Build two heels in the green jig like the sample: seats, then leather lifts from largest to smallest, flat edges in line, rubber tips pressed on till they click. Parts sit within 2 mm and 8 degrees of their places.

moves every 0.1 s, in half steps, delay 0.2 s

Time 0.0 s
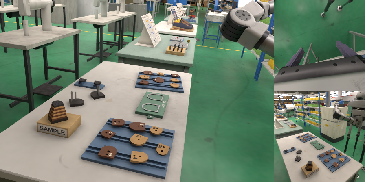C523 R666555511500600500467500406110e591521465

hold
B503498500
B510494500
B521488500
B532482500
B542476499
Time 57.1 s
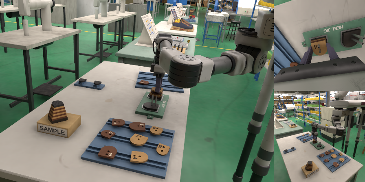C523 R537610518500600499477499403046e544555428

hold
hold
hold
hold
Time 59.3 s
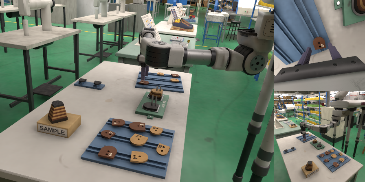C523 R522611562500600500471500404056e527554471

hold
hold
R500506500
R500514500
R500524500
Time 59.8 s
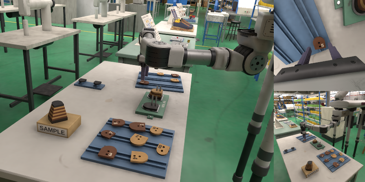C523 R521611562500600500471500404056e527554471

R498530501
R498526501
R500518500
R502510499
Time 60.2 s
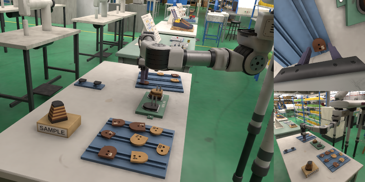C523 R521616562500600500471500404056e527557471

hold
hold
R498500501500500500479
hold
R500500500
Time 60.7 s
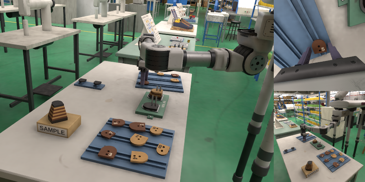C523 R521618562500600500471500404056e527557471

hold
hold
hold
hold
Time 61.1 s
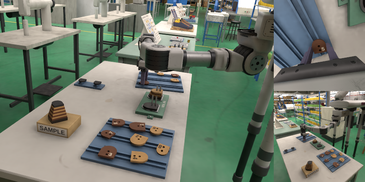C523 R521618562500600500471500404044e527557471

hold
R500488500
R500476500500496500500
R500464500500474500500
R501460497499452498500
R503460489499434498500
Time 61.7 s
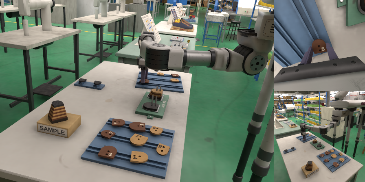C523 R521615562500600500473500404044e527556471

R506468481500424500500
R510474472500420500500
R511478465500420500500
R513484460499420498500e508492462
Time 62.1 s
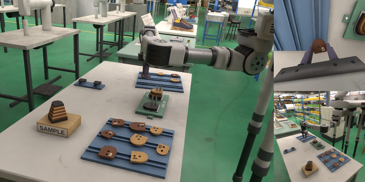C523 R523606559500600500528500404044e528551468

R517486458499418498500e509498460
R517486458499418498500
R516486456500420500500
R516490456499420498500
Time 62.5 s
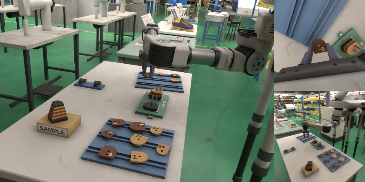C523 R526603550500600500576500435044e530550459

R516490456499418498500
R514490457497418499500
R516490456498420501500
R516490456500420500500
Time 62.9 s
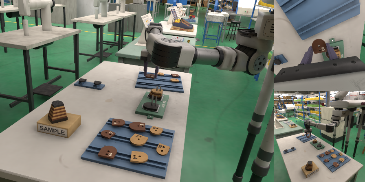C523 R529601541500600500599500487044e533547450

R516492456500420500500
R514494457499418498500e521492458
R517494458499418498500e522492460
R516494456500420500500e526490458
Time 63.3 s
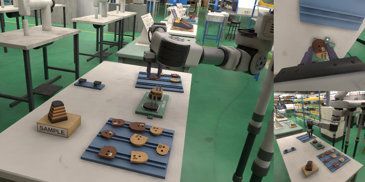C523 R532599533500600500593500536044e536544443

R516494456500420500500
R514498457499422498500
R514500461499426498500
R511508469499440498500
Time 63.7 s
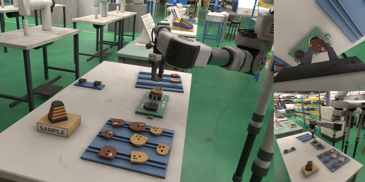C523 R535598523500600501553500585044e543541432

R509516478500458500500
R505520488500478500500
R502518495
R500512500
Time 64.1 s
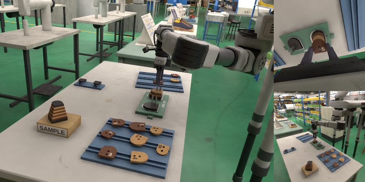C523 R537600518500600500525500597044e546540428

R498506501
R498502501
hold
R500500500
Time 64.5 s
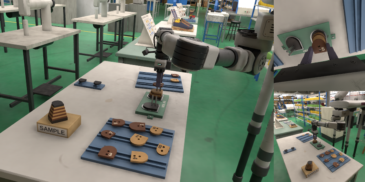C523 R537603518500600500523500597044e546541428

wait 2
R500502500
R500504500
R500508500
R500510500
R500512500
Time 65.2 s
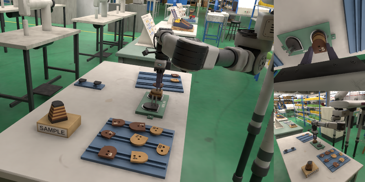C523 R537603518500600500524500597044e546541428

R500512500
R500512500
R500512500
R500512500
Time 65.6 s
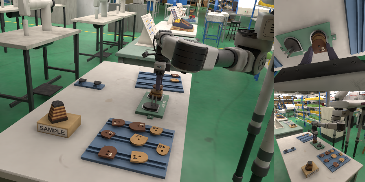C523 R537606518500600500524500597044e546542428

R500512500
R500512500
R500512500
R500510500
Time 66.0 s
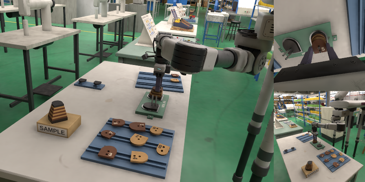C523 R537608518500600500524500597044e545543428

hold
hold
R500502500500500500510
hold
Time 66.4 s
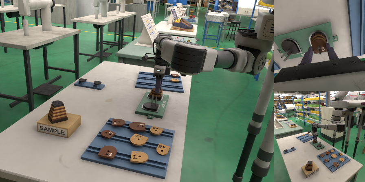C523 R537610518500600500524500597044e545544428

hold
hold
hold
hold
R500488500
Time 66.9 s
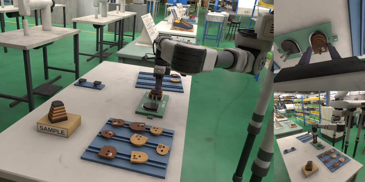C523 R537610518500600500524500597054e545544428

R502474504
R507458514500494500500
R515452530500490500500
R528466560498488501500e463484559
R540486583500486500500e452488585
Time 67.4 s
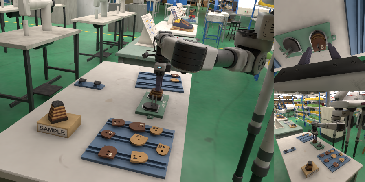C523 R538604520500600501521499598054e544540430

R547502597499486498500e447488603
R547506597499486498500e453490610
R547508597500486500500e459498613
R546510598500486500500e467496611
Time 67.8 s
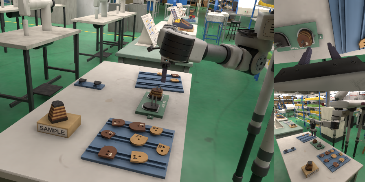C523 R546601537500600500512500599054e534538450

R547512597500486500500e475498614
R547512597502486499500
R547514597502486499500
R545516596500486500500
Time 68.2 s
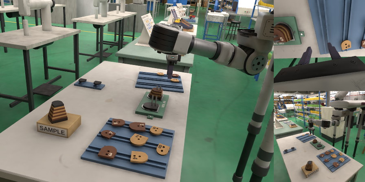C523 R554603554500600499503501600054e529537468

R540518587501486502500
R536522574501488502500
R524524546
R512524523502498499500
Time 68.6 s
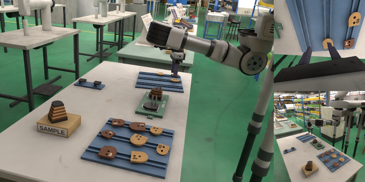C523 R565607576500600499491501600054e529538495

R501516506
hold
R500500500
hold
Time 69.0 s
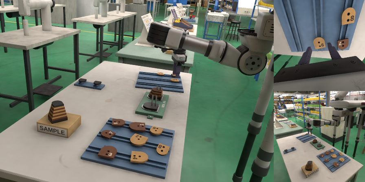C523 R567611580500600500490500599054e529540498

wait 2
R498506501
R498514501
R498524501
R500528500500498500500
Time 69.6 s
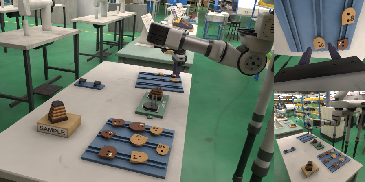C523 R567611580500600500490500599054e529540498

R500526500
R500520500
R500510500
hold
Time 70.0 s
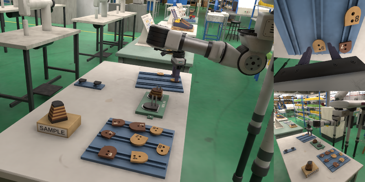C523 R567617580500600500489500599054e529543499

hold
R500500500500500500479
hold
hold
hold
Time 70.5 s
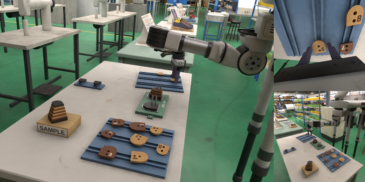C523 R567617580500600500489500599054e529543499

hold
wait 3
R500486500
R498470496500502500500
R491450482500506500500e499480476
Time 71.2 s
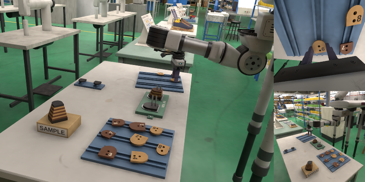C523 R567617580500600500489500599041e529543499

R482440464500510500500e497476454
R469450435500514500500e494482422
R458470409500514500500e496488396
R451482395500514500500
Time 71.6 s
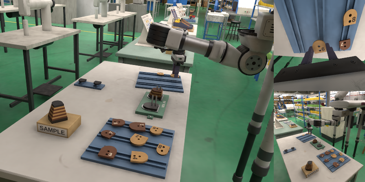C523 R564607576500600501494499600041e528538490

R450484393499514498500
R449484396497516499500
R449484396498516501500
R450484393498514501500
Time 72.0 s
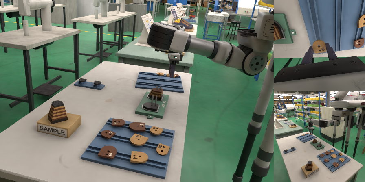C523 R555603557500600501503499600041e529537470

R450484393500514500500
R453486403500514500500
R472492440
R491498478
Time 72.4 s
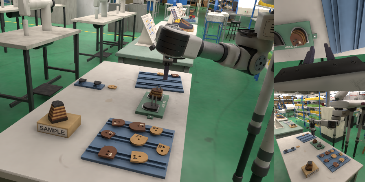C523 R545600535500600500514500599033e536537445

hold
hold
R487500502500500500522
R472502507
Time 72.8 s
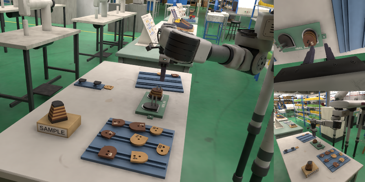C523 R541599528500600500517500598033e541537437

R446504514500502500500
R425506520500504500500
R405508524500504500500
R396512529500504500500
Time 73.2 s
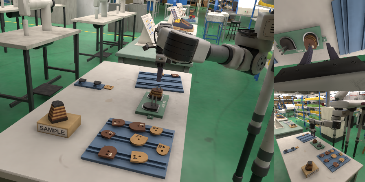C523 R536599529500600500518500598054e540538438

R391514529501504502500
R391516529501504502500
R391518529501504502500
R391520529501504502500
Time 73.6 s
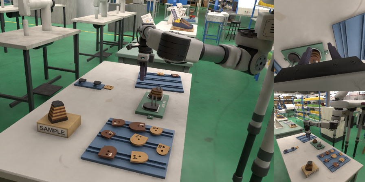C523 R513602535500600500521500598055e534541448

R391520529501504502500
R393520528501504502500
R401524526499504503500
R415528523499504503500
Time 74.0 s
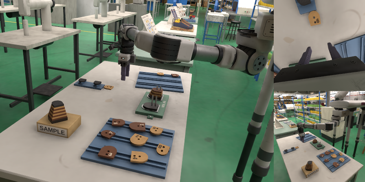C523 R490606541501600500524499597055e530545461

R445528515
R472526507
R490516503
hold
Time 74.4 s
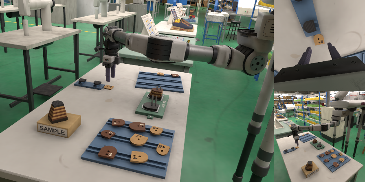C523 R476610545500600500526500597055e528548470

R500502500500500500500
hold
hold
R500508500
R500520500
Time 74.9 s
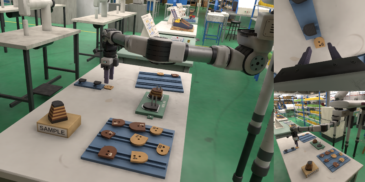C523 R475613545500600500526500596055e527549471

R500534500
R501540502
R501536502
R500526500
